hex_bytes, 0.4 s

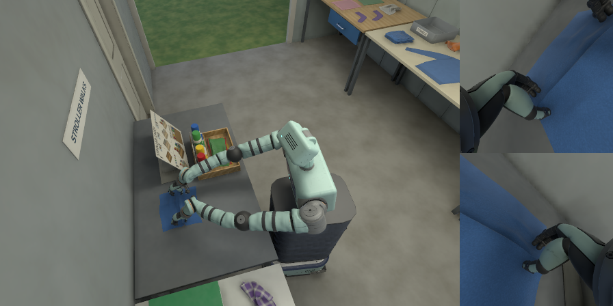R -410 1343 807, 1 100 1, -100 1 -1, 36, tips 12 15 104, 18 63 105, 3 64 105. L -364 1343 626, 2 100 1, 98 -2 18, 35, tips 13 -15 105, 18 -63 105, 3 -63 105. Base. Camera 1356, -5 77 64, 100 7 0

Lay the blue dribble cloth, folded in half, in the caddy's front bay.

7F87F88118008008008DC80080080080180480D8008008007F880D8198008008008CB800800800800800800800800800800800800
